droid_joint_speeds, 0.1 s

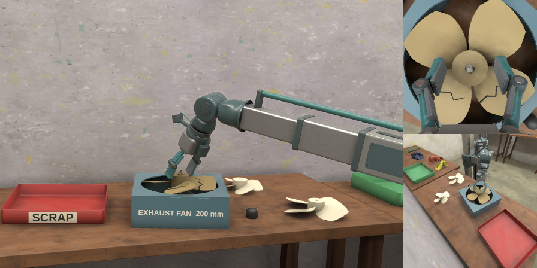R joints 50 98 130 132 -8 -70 -163, 549 -653 122, 19 -45 -87, -92 -39 0, 66. Torso joints 565. Base. Camera 1110 935 524, -36 -92 -17, -93 36 4

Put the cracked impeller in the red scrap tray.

[0.00, 0.00, 0.000, 0.000, 0.00, 0.00, 0.00, 0.73, 0.000, 0.000, 0.000, 0.00]
